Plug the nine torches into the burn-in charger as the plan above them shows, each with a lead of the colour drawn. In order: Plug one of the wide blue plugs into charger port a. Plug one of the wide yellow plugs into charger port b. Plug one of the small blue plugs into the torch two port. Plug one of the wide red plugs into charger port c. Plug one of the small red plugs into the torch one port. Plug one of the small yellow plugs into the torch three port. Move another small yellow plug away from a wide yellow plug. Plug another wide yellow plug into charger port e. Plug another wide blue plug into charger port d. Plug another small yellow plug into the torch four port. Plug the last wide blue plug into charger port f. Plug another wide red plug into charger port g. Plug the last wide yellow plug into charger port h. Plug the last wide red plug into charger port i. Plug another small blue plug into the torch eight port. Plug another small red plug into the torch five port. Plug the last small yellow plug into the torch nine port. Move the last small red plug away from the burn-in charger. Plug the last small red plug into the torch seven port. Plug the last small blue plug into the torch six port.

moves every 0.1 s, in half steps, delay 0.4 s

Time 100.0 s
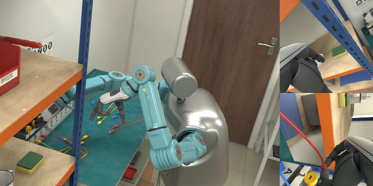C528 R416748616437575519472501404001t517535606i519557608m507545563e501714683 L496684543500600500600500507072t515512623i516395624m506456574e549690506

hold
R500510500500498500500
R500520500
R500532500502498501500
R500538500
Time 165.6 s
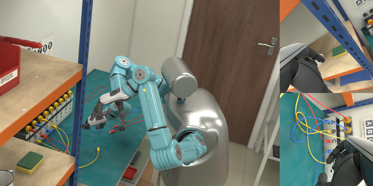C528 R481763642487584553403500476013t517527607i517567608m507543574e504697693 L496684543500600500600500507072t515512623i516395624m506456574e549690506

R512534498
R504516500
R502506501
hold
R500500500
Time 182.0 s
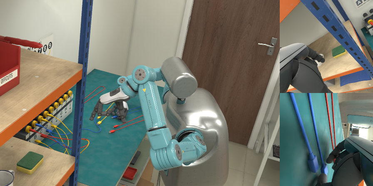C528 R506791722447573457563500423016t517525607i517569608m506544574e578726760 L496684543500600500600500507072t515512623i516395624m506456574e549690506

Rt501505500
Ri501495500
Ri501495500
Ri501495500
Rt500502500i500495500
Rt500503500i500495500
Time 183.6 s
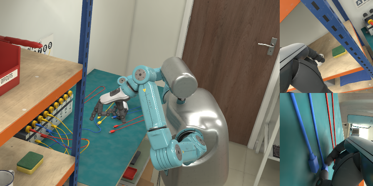C528 R506791722447573457563500422004t518533606i519559608m506544570e577726760 L496684543500600500600500507072t515512623i516395624m506456574e549690506

Rm500500497
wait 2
R500492500m500501498
R499480497
R493466484t502518489i503482488
R487458467t502514492i502485491m500501498
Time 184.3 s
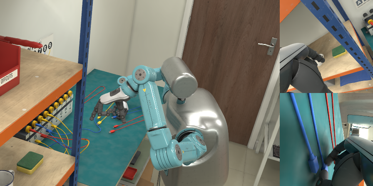C528 R506791722447573457563500423004t518533607i519559608m506544565e577726760 L496684543500600500600500507072t515512623i516395624m506456574e549690506

R479456444500502500500t501510495i501489494
R471456426500506500500t501509495i501490494
R467458409500512500500
R464462395500520500500t501511494i502488493m500500501
R465468389500526500500t501513493i503486492
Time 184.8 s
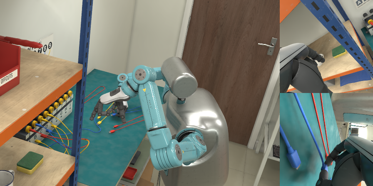C528 R505785719447573457563500422004t518533607i519559608m506545563e579725760 L496684543500600500600500507072t515512623i516395624m506456574e549690506

R466472390500528500500t501515491i503484490
R469478393500532500500t502517490i504483489
R472484396500534500500t502520488i504480487
R477488407498530499500
R480490416498526499500e422480480
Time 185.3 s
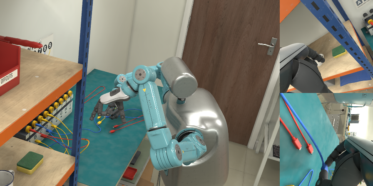C528 R495774692441574467549501413005t518533607i518559608m506546562e571723760 L496684543500600500600500507072t515512623i516395624m506456574e549690506

R481494424500526500500e420480474
R477494424499526502500e410492460
R474496421500528500500e405508453
R464494429498528499500e409508447
R455492445497526501500
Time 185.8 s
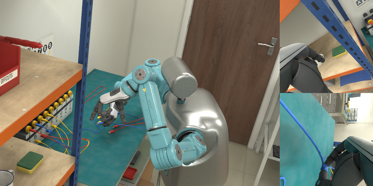C528 R488770667435575484525501403005t518533607i518559609m506546562e553720757 L496684543500600500600500507072t515512623i516395624m506456574e549690506

R445492470499522502500
R439494495500522500500
R433494523500522500500t501518490i503482488
R428494546500524500500t501515492i503485490
R422494566500524500500t501514492i503486491
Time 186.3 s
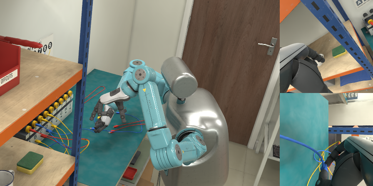C528 R479769650434575499501500400005t518533607i519559609m506546562e530720744 L496684543500600500600500507072t515512623i516395624m506456574e549690506

R418496577500522500500t501512493i502487492
R418498577500518500500t500510494i502489493e510488508
R422500570502512501500t500512493i503488492
R431502554502506501500t500513493i501487491
R441506539t501511494i503488492
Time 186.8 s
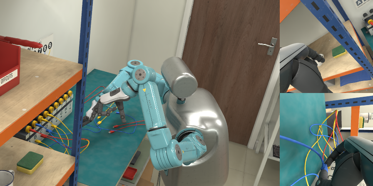C528 R462767659435575512482500402005t518533607i518559609m506546562e526720742 L496684543500600500600500507072t515512623i516395624m506456574e549690506

R454506525t501513493i501486491
R468506515t502515492i501484490
R483504506t501513493i500486491
R493502501t501509495i502489494
Ri502490494
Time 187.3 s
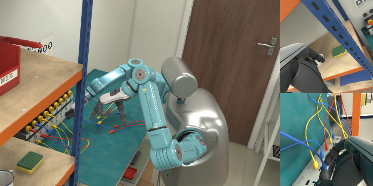C528 R443768676437575518473501404004t518533606i521559608m506546562e526718742 L496684543500600500600500507072t515512623i516395624m506456574e549690506

hold
hold
R500508500
R500518500
R500528500
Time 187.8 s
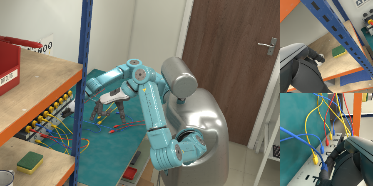C528 R438769678437575519473501404005t518533607i518559609m506546562e525718740 L496684543500600500600500507072t515512623i516395624m506456574e549690506

R500536500502502501500
R500540500
R500540500502500501500
R495532502
R490524503502500501500
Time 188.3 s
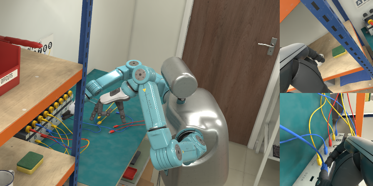C528 R438773678437575519473501404005t518533607i518559608m506546562e524719740 L496684543500600500600500507072t515512623i516395624m506456574e549690506

R483516504
R478508506
R480502507
R485500505e492488493
Re495490496
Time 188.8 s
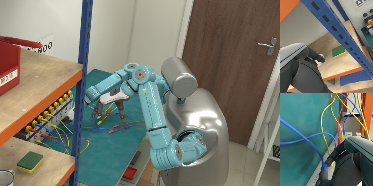C528 R437782678436574520473503404005t518533607i518559608m506546562e523724739 L496684543500600500600500507072t515512623i516395624m506456574e549690506

hold
Rt500511494i503488493
Rt499510495i502489494
Rt500512494i502487492
Rt500509496i500490494
